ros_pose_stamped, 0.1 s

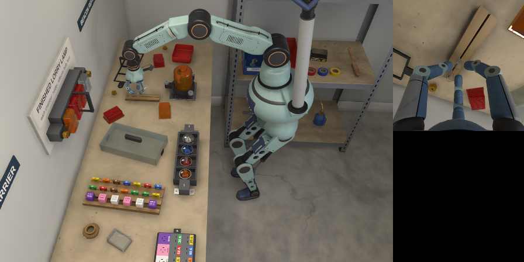R 635 -95 58, 0 -1 -100, 18 98 -1, 26, tips 0 -21 146, 18 10 147, -18 11 147. Base. Camera 506 1306 1323, -8 -65 -76, -99 12 0
pose: {position: {x: 0.6348, y: -0.0947, z: 0.0585}, orientation: {x: -0.091, y: -0.996, z: 0.007, w: 0.001}}
gripper: {position: 0.0264}
thumb: {thumb_x: 0.0000, thumb_y: -0.0214, thumb_z: 0.1462}
index: {index_x: 0.0183, index_y: 0.0104, index_z: 0.1468}
middle: {middle_x: -0.0184, middle_y: 0.0105, middle_z: 0.1469}
base: {forward: 0.0000, left: 0.0000, turn_left: 0.000}

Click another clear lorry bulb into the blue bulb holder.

pose: {position: {x: 0.6348, y: -0.0947, z: 0.0425}, orientation: {x: -0.091, y: -0.996, z: 0.007, w: 0.000}}
gripper: {position: 0.0266}
thumb: {thumb_x: 0.0000, thumb_y: -0.0215, thumb_z: 0.1462}
index: {index_x: 0.0186, index_y: 0.0105, index_z: 0.1469}
middle: {middle_x: -0.0183, middle_y: 0.0105, middle_z: 0.1469}
base: {forward: 0.0002, left: 0.0000, turn_left: 0.000}
